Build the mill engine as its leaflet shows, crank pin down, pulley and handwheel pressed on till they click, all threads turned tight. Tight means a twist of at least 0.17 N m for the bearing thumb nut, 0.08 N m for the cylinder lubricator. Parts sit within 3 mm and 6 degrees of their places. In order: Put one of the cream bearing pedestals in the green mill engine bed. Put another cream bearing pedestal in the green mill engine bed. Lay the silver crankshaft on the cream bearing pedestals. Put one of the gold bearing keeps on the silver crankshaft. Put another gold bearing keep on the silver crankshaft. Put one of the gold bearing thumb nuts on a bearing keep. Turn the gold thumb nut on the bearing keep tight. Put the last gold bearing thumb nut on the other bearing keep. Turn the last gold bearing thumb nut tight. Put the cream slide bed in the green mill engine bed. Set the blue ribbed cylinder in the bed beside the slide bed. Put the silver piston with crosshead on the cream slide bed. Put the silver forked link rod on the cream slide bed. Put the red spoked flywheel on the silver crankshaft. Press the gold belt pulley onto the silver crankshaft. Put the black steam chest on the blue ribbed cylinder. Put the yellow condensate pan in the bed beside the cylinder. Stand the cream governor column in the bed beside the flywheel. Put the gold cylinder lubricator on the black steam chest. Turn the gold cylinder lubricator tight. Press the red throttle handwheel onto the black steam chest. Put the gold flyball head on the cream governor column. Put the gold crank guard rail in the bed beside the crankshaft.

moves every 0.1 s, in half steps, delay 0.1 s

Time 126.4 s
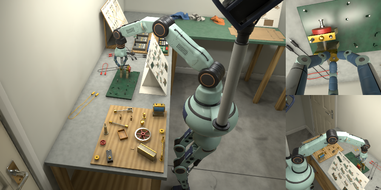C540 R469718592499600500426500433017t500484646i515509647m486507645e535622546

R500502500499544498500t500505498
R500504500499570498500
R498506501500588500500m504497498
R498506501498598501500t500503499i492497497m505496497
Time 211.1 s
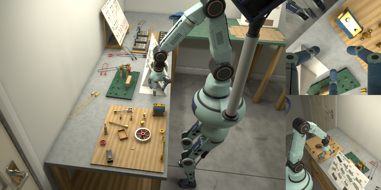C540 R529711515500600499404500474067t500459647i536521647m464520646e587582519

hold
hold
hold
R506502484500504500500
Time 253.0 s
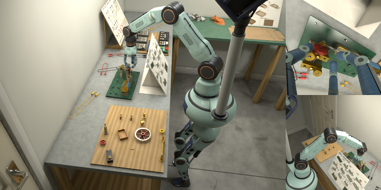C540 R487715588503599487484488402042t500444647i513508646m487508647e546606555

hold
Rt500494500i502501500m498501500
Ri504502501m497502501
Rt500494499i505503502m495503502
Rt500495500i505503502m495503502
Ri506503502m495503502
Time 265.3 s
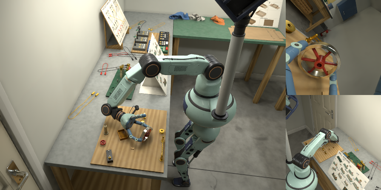C540 R512725443581507442453450427137t500433646i598556627m457524649e516655497

R500498500
hold
hold
hold
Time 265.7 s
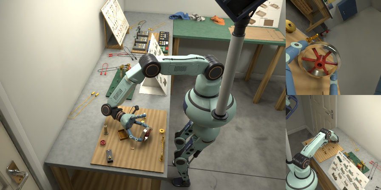C540 R512725443581507442453450427136t500433646i598556627m458524649e516655497

hold
hold
R502498499t500497500m487507500
Rt500495500m484509499
Rt500494500m484510498
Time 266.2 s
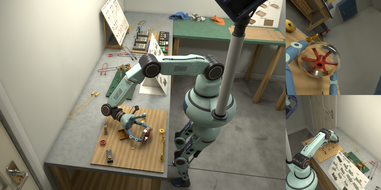C540 R512725443581507442453450427138t500433646i598556627m456525649e516655497

Rt500497500m486509497
Rt500501501m495503499
Rm501499500
hold
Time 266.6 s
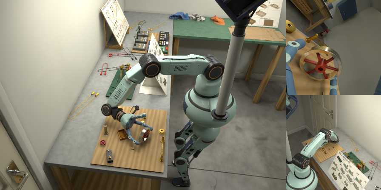C540 R512725443581507442453450427142t500428646i598556627m438536647e516654497

Rt500502500m503498500
Rt500502500
Rt500502500
Rt500502500
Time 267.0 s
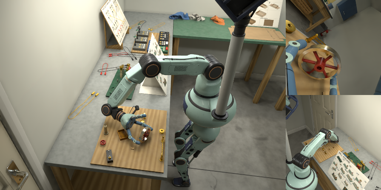C540 R512725443581507442453450427142t500430647i598556627m442533647e516655497

hold
hold
Rt500499500
hold
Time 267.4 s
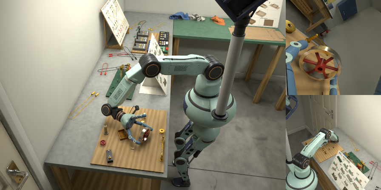C540 R512725443581507442453450427142t500432647i598556627m442533647e516655497

Rt500498500
R500500500503500505500
R504500499510500514500
R506498498514500521500
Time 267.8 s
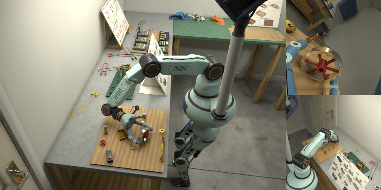C540 R512725443581509442453450427142t500431647i598556627m442533647e516654497

R507496496517500526500
R507496494522500529500
R509496494526500535500
R511498493529500538500
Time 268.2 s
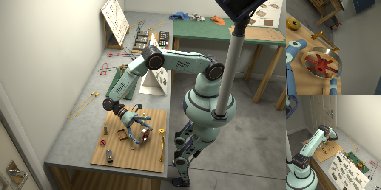C540 R514725443577531445462452421142t500430647i598556627m442533647e520640496

R511498493530500542500
R512500491532500543500
R512502491535500545500
R510504491535502545500
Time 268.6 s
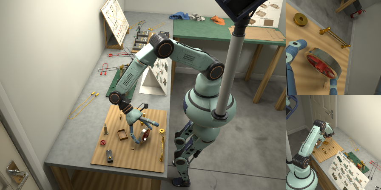C540 R516726441563564455476461411142t500430647i598556627m442533647e530621493

R510506491533502545500
R510508491533500545500
R508510492532502543500
R507510494531502539500
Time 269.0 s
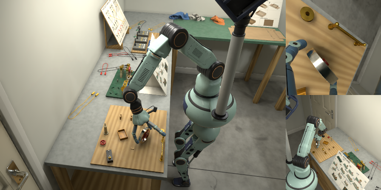C540 R517728440536590474485478404142t500430647i598556627m442533647e543607489

R507510494529502538500
R505508495526502535500
R505508497523500531500
R503508497519500526500
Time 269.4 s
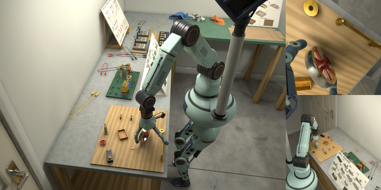C540 R518731440508599494488495401142t500430647i598556627m442533647e553602483

R501508498516502521500
R499504498510502514500
R500502500
hold
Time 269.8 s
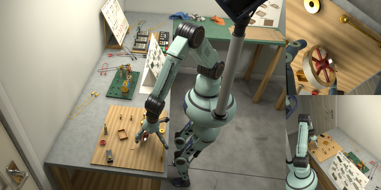C540 R518732439493600505488504401142t500430647i598556627m442533647e557602478

hold
R498502499
R498504499502498501500
hold
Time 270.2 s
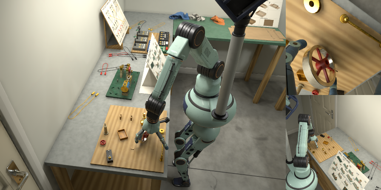C540 R518733439492600505488504401142t500430647i598556627m442533647e557602478

R499500498500500500500
hold
hold
Rt500504500m508495500
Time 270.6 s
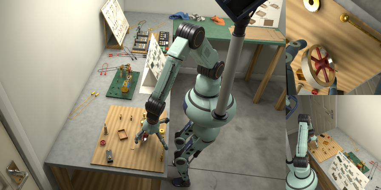C540 R517733439492599506488505401142t500430647i598556627m442533647e557602477

Rm517490501
Rt500504500m517490501
Rt500504500m516491500
Rt500502499m517490498
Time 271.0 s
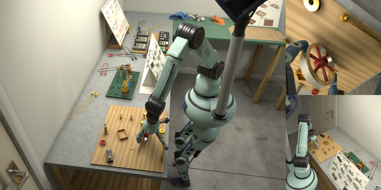C540 R517733439492599506488505401138t500433647i598556627m456526648e557602477

Rt500501499m516489498
Rt500502499m514486497
Rt500506500m512483496
Rt500512501m510480495
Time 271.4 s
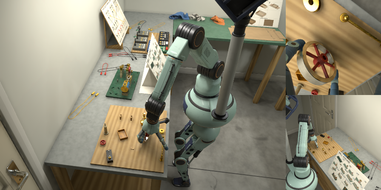C540 R517733439492599506488505401135t500427644i598556627m467523648e557602477

Rt500518503m510479495
hold
hold
Rt500512502
R500498500t500518503
